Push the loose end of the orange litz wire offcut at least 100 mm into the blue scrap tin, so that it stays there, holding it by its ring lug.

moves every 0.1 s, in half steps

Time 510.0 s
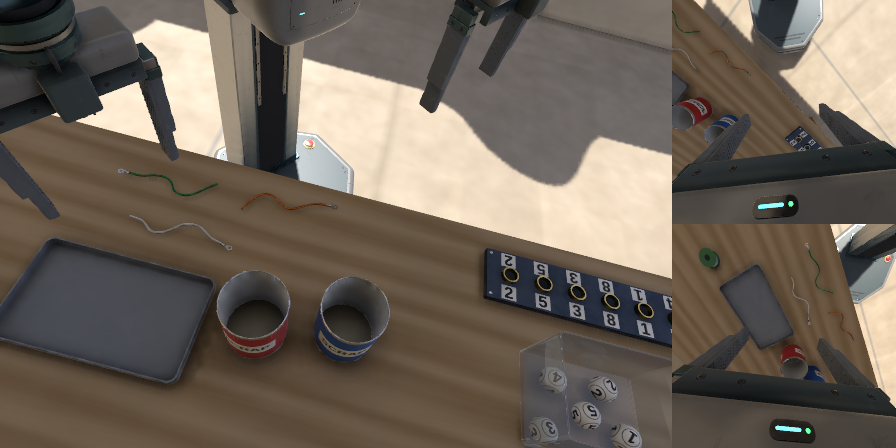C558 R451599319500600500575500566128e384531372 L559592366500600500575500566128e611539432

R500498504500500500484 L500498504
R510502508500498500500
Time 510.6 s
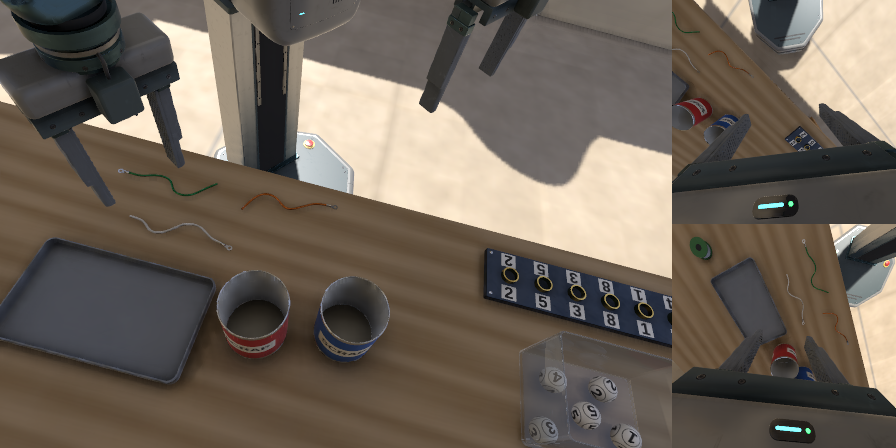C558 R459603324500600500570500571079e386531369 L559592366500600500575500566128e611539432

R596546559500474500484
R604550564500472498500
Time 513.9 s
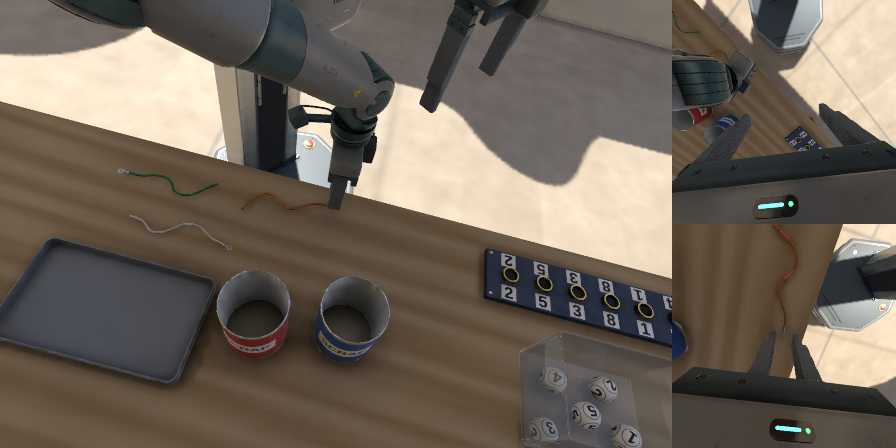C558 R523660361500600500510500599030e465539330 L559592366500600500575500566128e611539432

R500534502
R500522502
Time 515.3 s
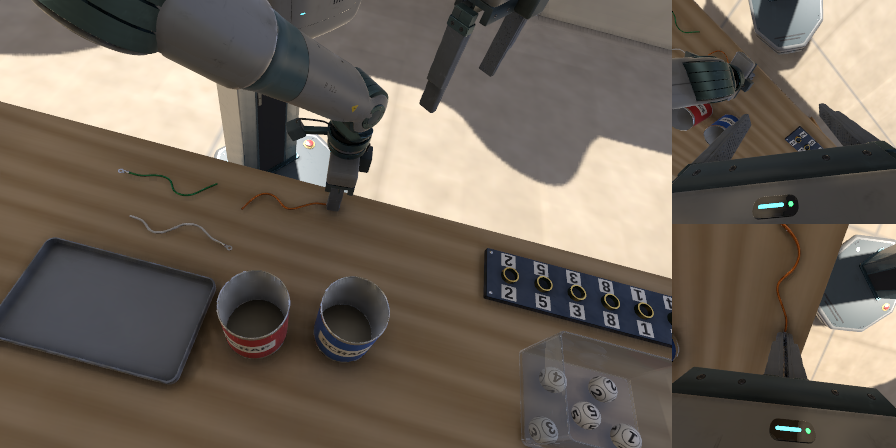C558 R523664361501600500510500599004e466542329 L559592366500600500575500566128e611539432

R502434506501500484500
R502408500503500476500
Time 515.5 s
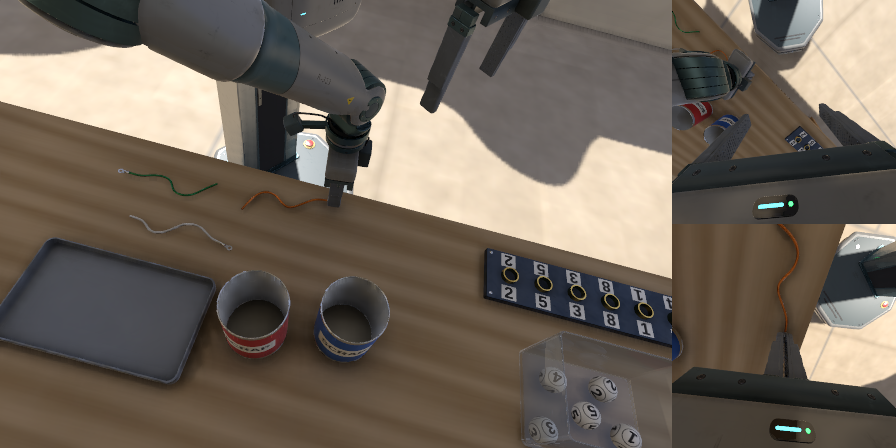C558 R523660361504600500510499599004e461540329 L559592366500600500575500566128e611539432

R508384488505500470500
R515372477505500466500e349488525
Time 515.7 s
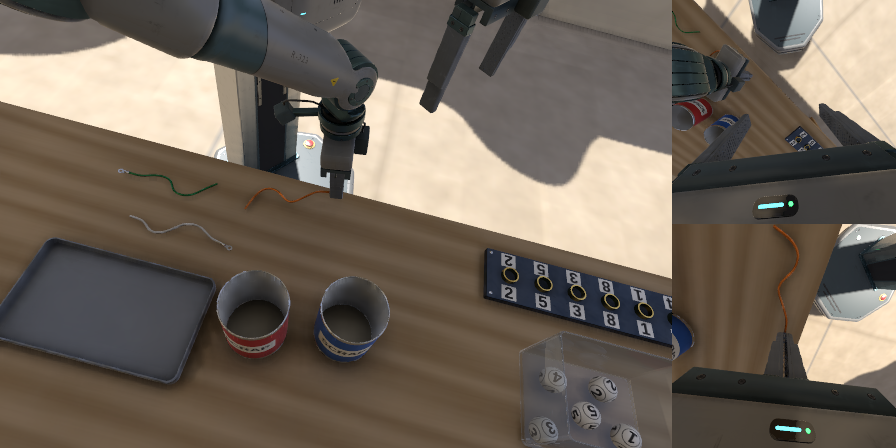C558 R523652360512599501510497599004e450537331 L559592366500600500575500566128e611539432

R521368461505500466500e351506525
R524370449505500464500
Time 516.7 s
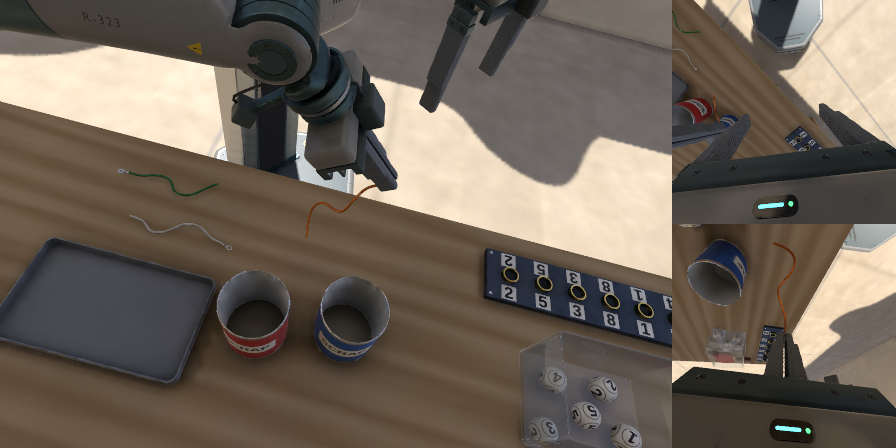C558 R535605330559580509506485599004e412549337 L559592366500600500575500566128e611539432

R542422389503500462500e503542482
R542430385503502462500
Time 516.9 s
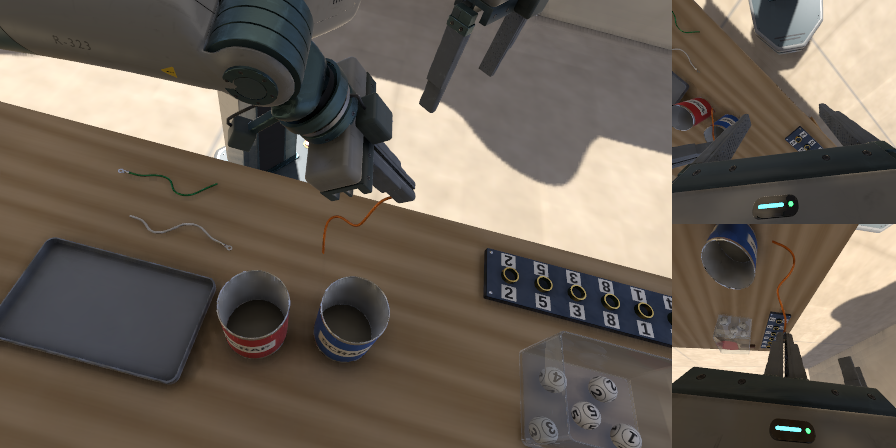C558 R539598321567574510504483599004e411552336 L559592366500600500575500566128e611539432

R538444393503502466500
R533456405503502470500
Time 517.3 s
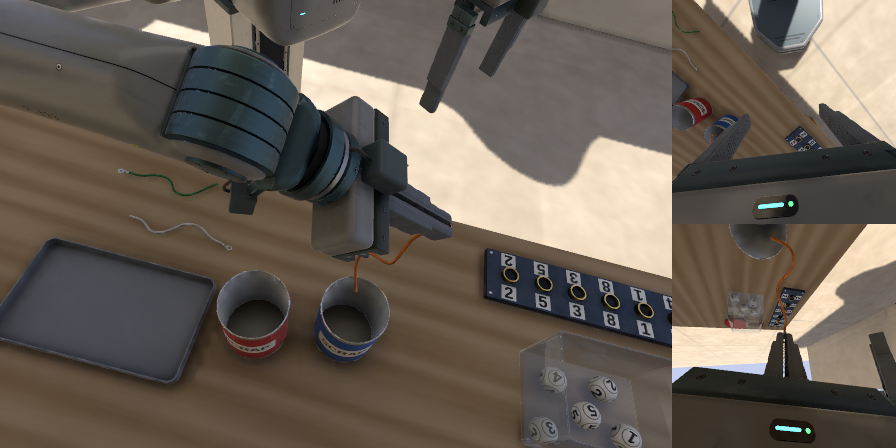C558 R544591306578562511501481598004e414557333 L559592366500600500575500566128e611539432

R511488474
hold
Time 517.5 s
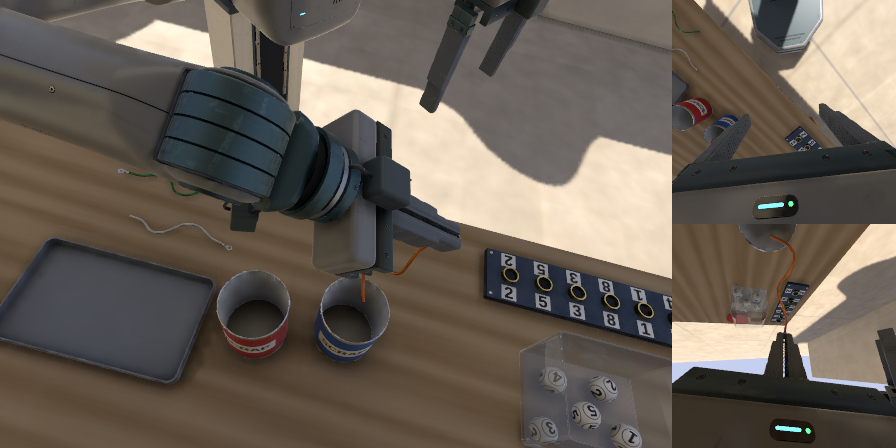C558 R545590302580558511501480598004e415558332 L559592366500600500575500566128e611539432

hold
hold
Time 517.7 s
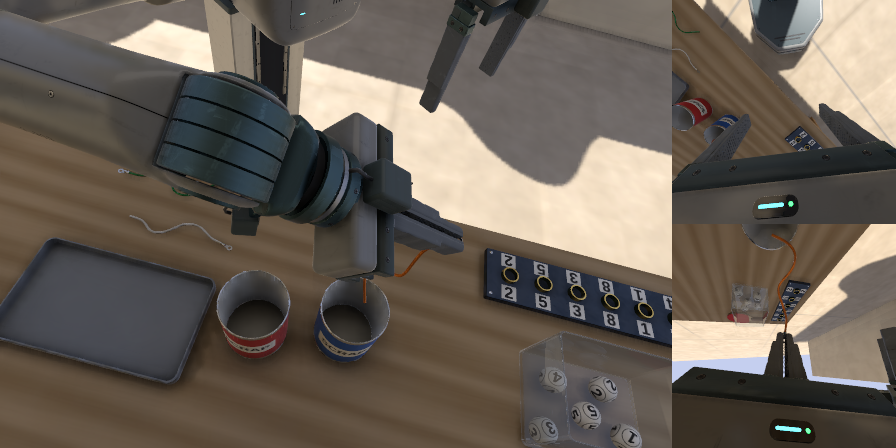C558 R546589301581558511501480598004e415558332 L559592366500600500575500566128e611539432

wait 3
R500498506
hold
hold
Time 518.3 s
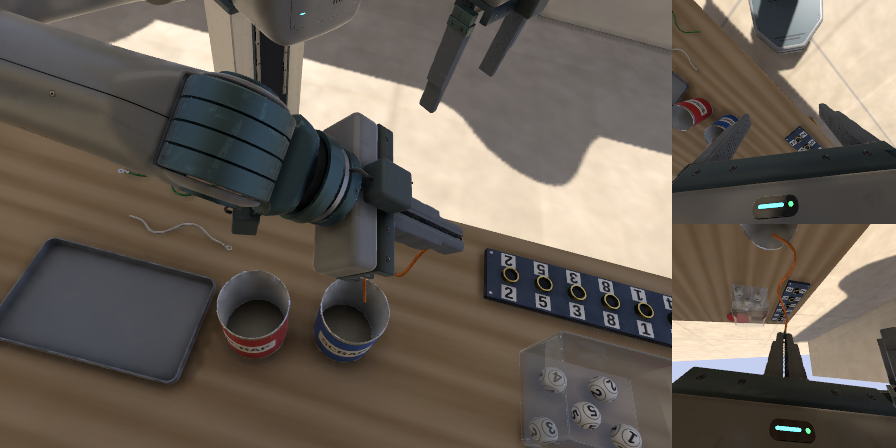C558 R546590301581558511501480598004e415558332 L559592366500600500575500566128e611539432

hold
R498514502
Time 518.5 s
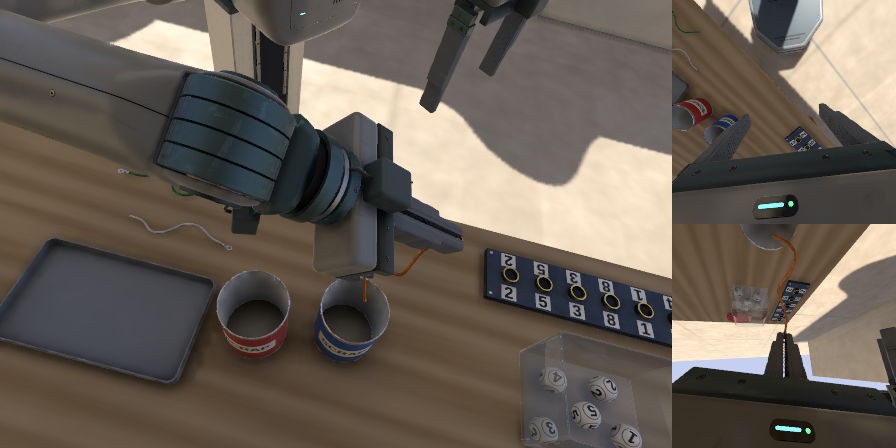C558 R546590301581558511501480598004e415558332 L559592366500600500575500566128e611539432

R496536498
R492566494
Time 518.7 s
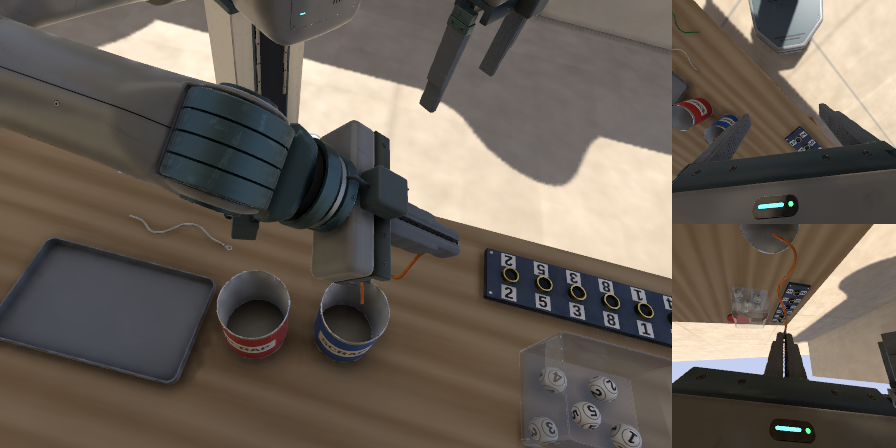C558 R545593301581558511501480598004e415559332 L559592367500600500575500566128e611539432

R488590490
R488604490e498534492
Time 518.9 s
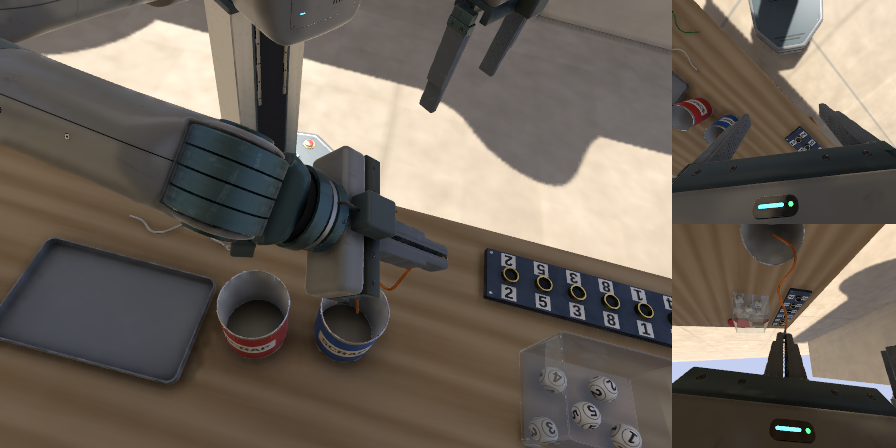C558 R545601300581558511501480598004e414561331 L559592366500600500575500566128e611539432

R490608490e500534492
R492600494e504526492
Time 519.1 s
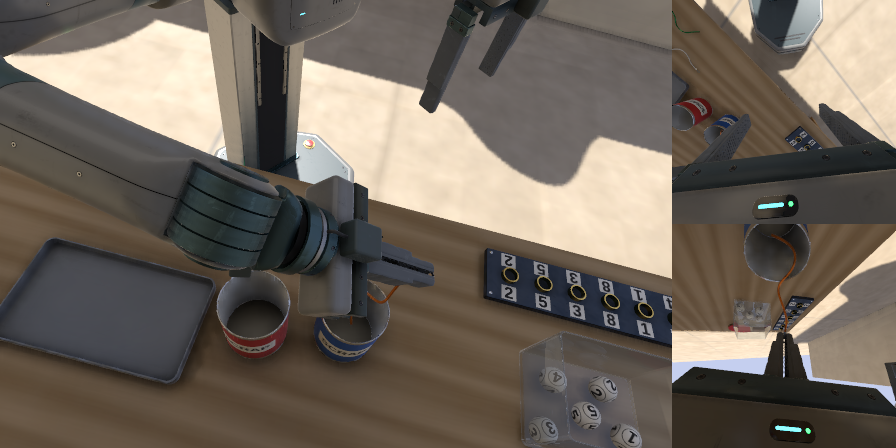C558 R544610299581558511501480598004e414564331 L559592366500600500575500566128e611539432

R494590496e508518492
R496570498e510512492
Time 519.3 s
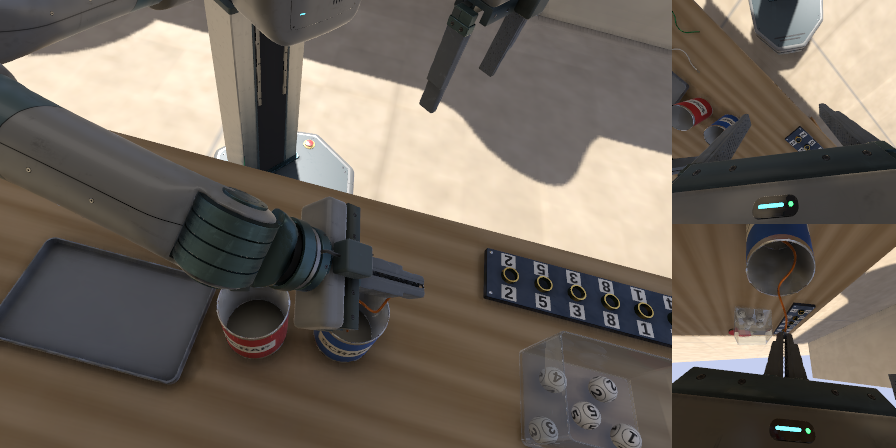C558 R543617298581558511501480598004e414566330 L559592366500600500575500566128e611539432

R498554500e510512492
R500536500e508510494
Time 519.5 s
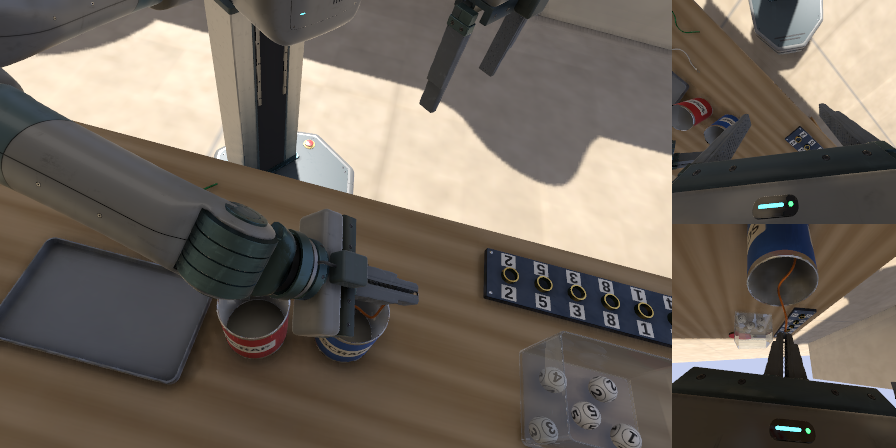C558 R543622298581558511501480598004e414567330 L559592366500600500575500566128e611539432

R500522502
hold
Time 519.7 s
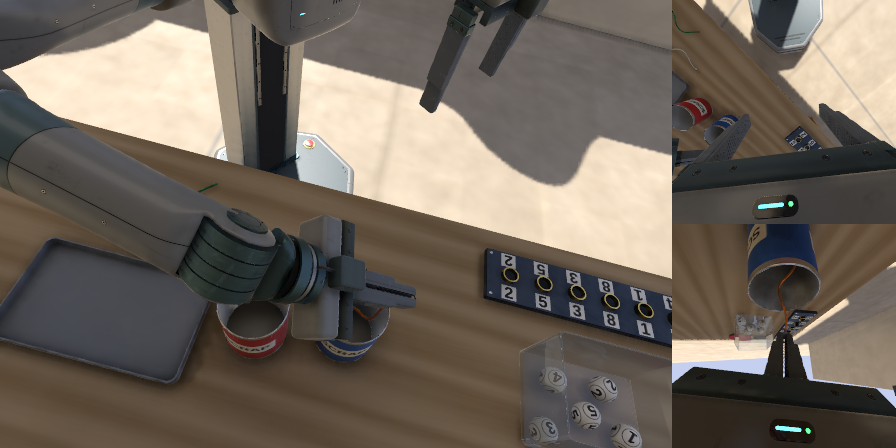C558 R543624298581558511501480598004e415567330 L559592366500600500575500566128e611539432

hold
hold
hold
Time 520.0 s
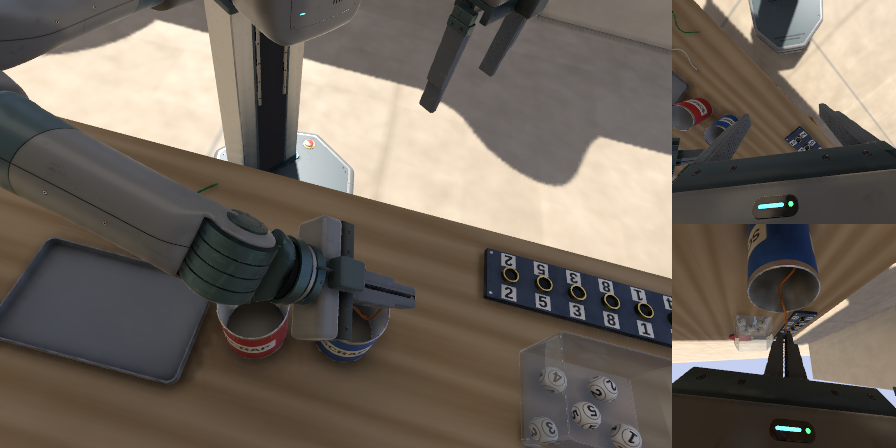C558 R543624298581558511501480598004e415568330 L559592366500600500575500566128e611539432

R500498502500500500540
hold
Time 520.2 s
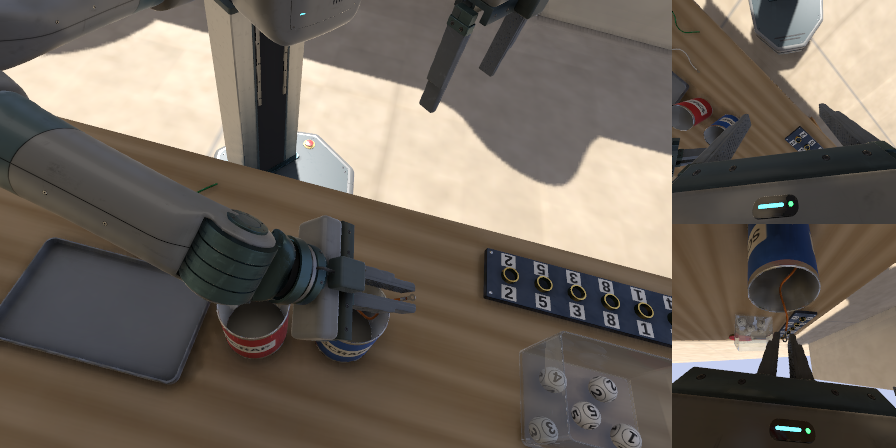C558 R543624298581558511501480598031e415568330 L559592366500600500575500566128e611539432

hold
hold
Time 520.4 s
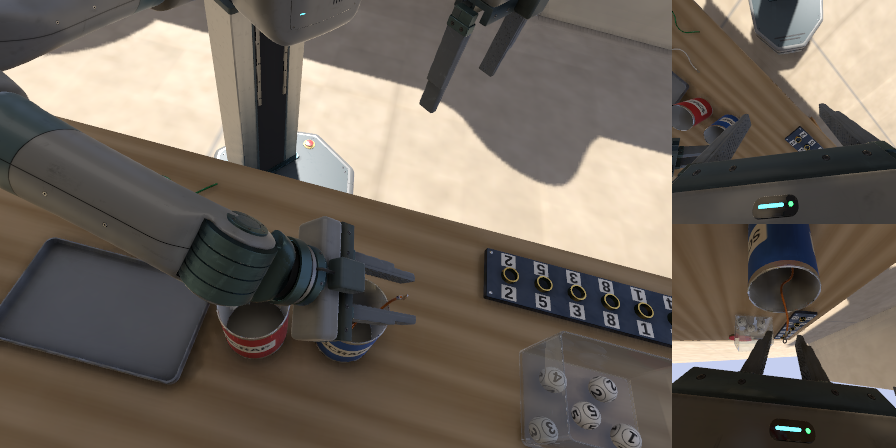C558 R543624298581558511501480598044e415568330 L559592366500600500575500566128e611539432

R496488504
R490474504
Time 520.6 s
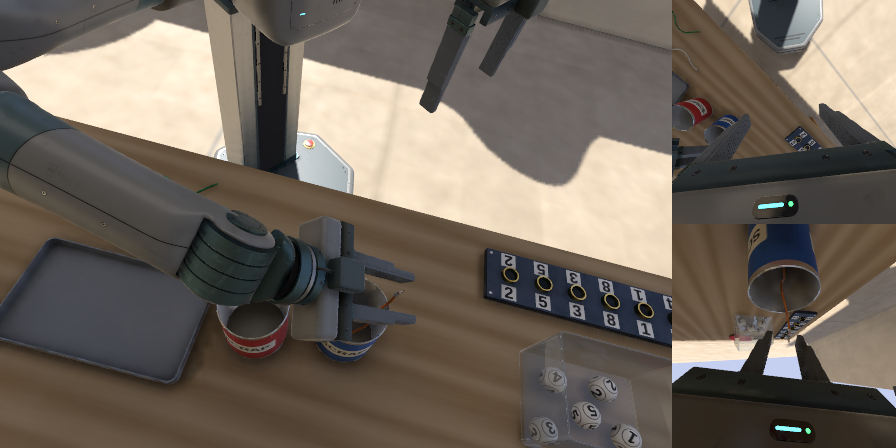C558 R543624298581558511501480598044e415568330 L559592366500600500575500566128e611539432

R476448501
R462418499
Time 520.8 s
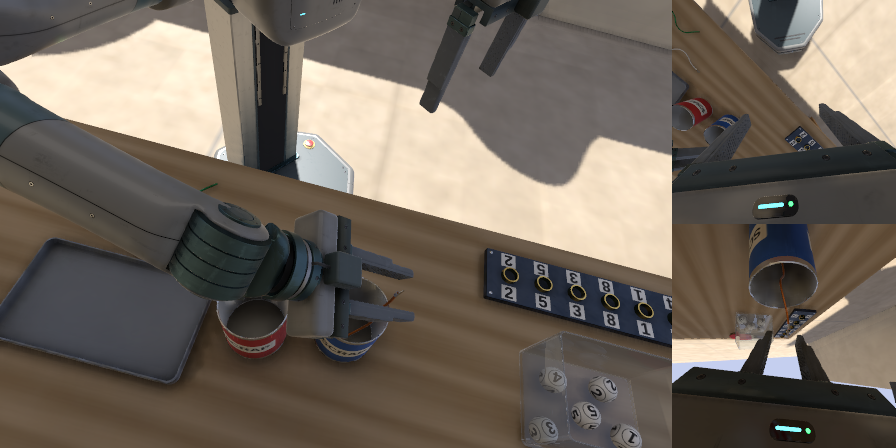C558 R541619297581558511501480598044e413567331 L559592366500600500575500566128e611539432

R454400496
R454396496
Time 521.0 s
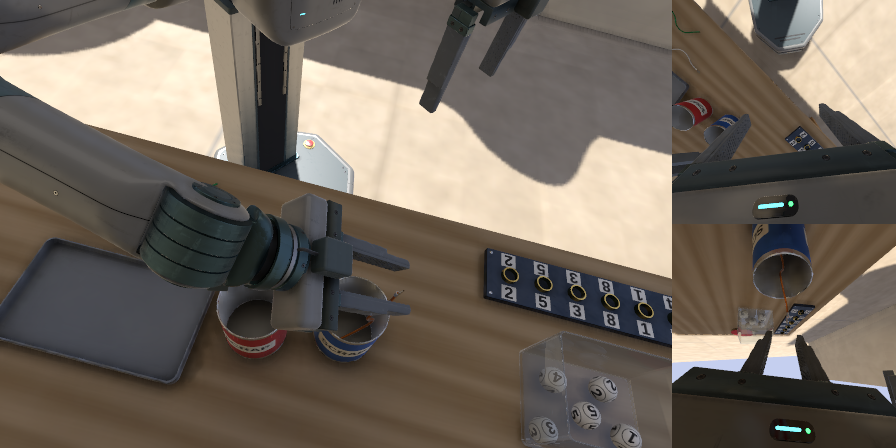C558 R538613297581558510501480598044e410565333 L559592366500600500575500566128e611539432

R460410499
R470430499
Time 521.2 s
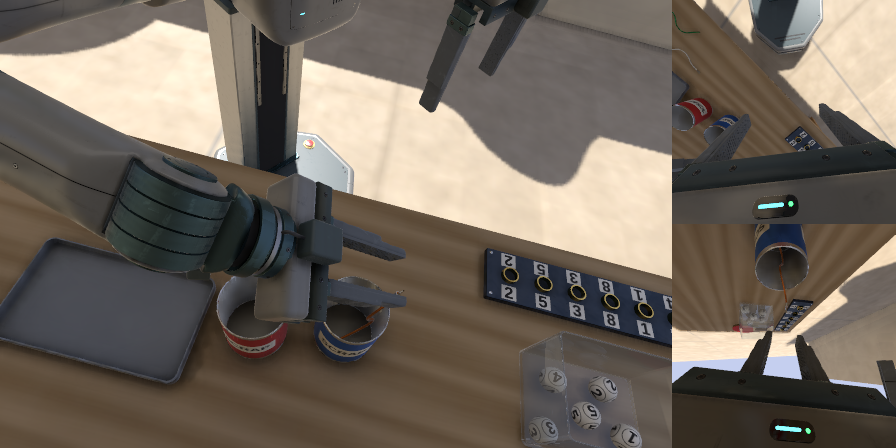C558 R534604297581558510501480598044e407564334 L559592367500600500575500566128e611539432

R482454501
hold
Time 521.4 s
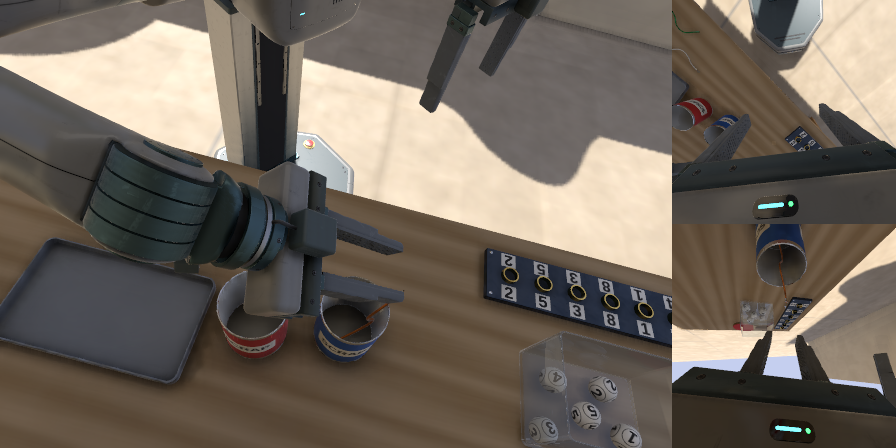C558 R532601296581558510501480598044e406563335 L559592366500600500575500566128e611539432

hold
hold
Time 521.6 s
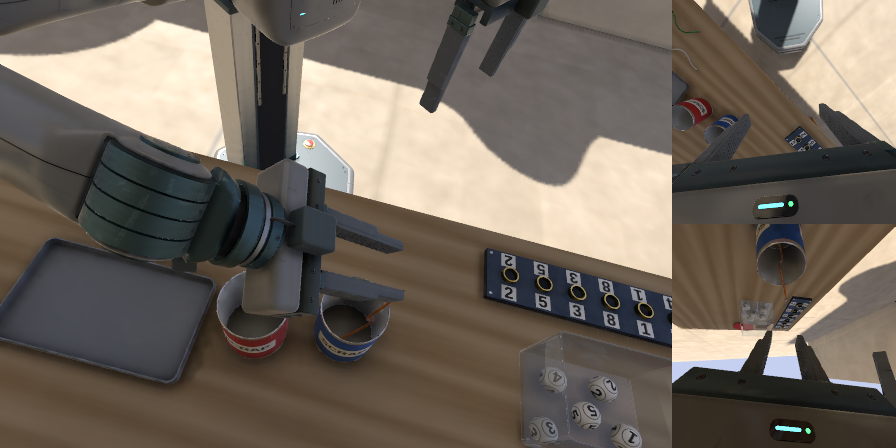C558 R532600296581558511501480598044e406563335 L559592366500600500575500566128e611539432

hold
hold
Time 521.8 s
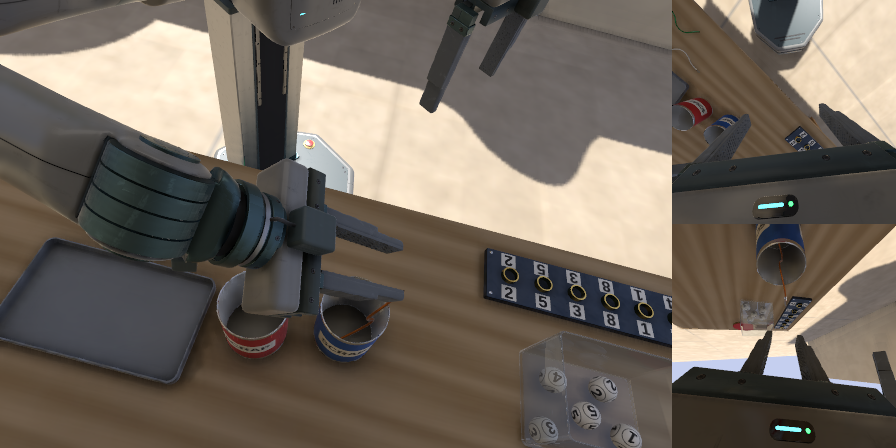C558 R532600296581558511501480598044e406563335 L559592366500600500575500566128e611539432

hold
hold
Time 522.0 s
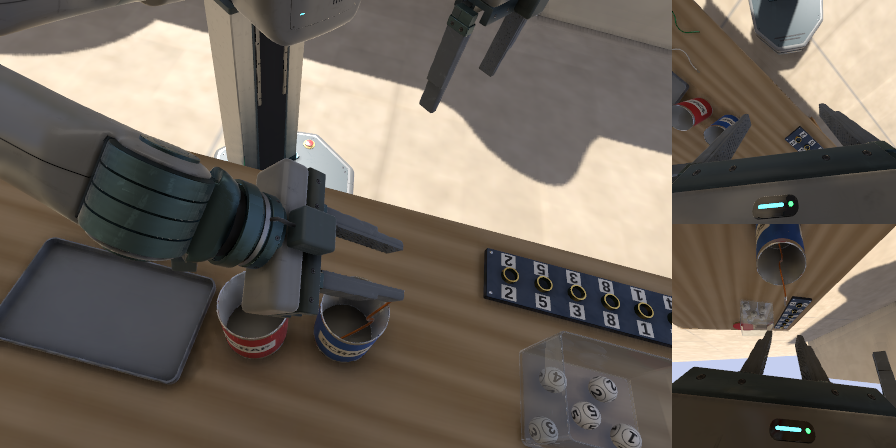C558 R532600296581558511501480598044e406563335 L559592366500600500575500566128e611539432

hold
hold
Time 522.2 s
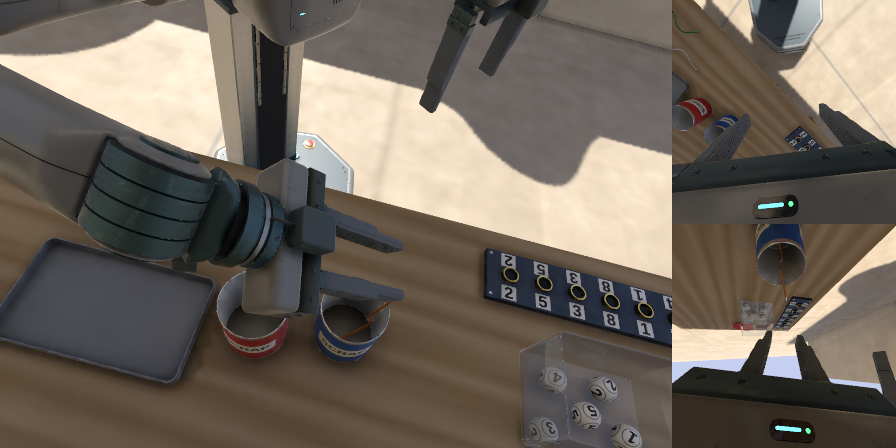C558 R532600296581558511501480598044e406563335 L559592366500600500575500566128e611539432

done
